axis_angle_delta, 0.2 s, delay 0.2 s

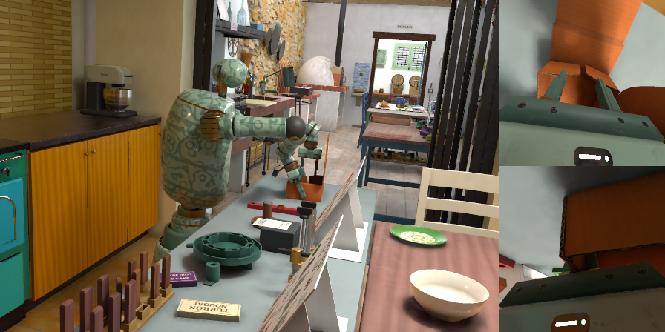R 495 -48 808, 46 -13 -88, 17 98 -5, 11. L 541 184 861, 1 1 -100, 99 -14 1, 55. Base. Camera 227 -2148 1372, 1 98 -21, 100 0 7

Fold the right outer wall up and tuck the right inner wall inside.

right position: 0.1 -0.1 -0.6; rotation: -0.98 0.17 0.04 2.7; gripper: 0.9
left position: -0.1 0.0 -1.0; rotation: -0.19 0.96 0.21 0.3; gripper: 5.6
base: 0.0 0.0 0.0
